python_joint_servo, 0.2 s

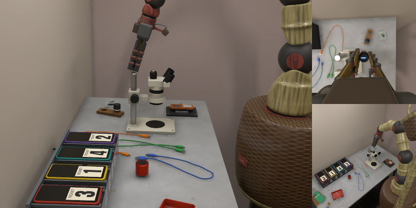R joints 44 10 24 94 11 38 -33, 502 -409 236, 26 -8 -96, -32 -95 0, 29. Torso joints 262. Camera 910 1081 651, -30 -89 -35, -95 31 3
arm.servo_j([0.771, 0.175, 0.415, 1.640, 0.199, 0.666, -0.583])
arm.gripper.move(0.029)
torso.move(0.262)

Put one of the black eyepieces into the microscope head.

arm.servo_j([0.802, 0.005, 0.441, 1.783, 0.285, 0.620, -0.684])
arm.gripper.move(0.001)
